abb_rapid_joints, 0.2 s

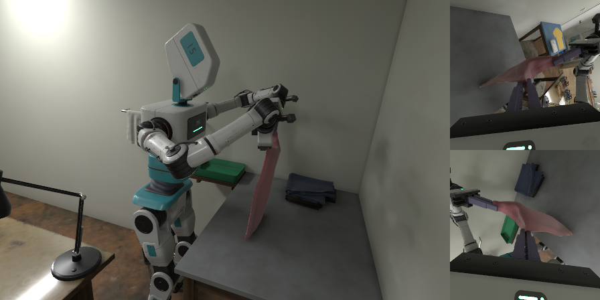R joints 89 43 -58 83 -55 92 36, 474 -109 429, -10 73 -68, 21 -65 -73, 3. L joints 110 51 -89 93 136 -70 -149, 476 95 428, 4 -74 -67, -23 -66 71, 12. Torso joints 399. Base. Camera 632 -1120 751, -28 90 -32, 95 32 6
T_ROB_R: MoveAbsJ [88.8,43.4,-57.5,83.5,-55.5,91.9,36.0], vmax, fine, tool0;
T_ROB_R: g_MoveTo 3.1;
T_ROB_L: MoveAbsJ [109.9,51.3,-88.8,93.2,136.3,-70.4,-149.3], vmax, fine, tool0;
T_ROB_L: g_MoveTo 11.9;
Set_torso [399.2];
Set_base [0.0,0.0,0.0];

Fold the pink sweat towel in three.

T_ROB_R: MoveAbsJ [88.0,42.4,-58.0,81.3,-56.9,91.5,33.2], vmax, fine, tool0;
T_ROB_R: g_MoveTo 0.0;
T_ROB_L: MoveAbsJ [108.5,50.4,-89.3,91.4,135.5,-69.5,-151.8], vmax, fine, tool0;
T_ROB_L: g_MoveTo 6.1;
Set_base [0.1,0.0,0.0];
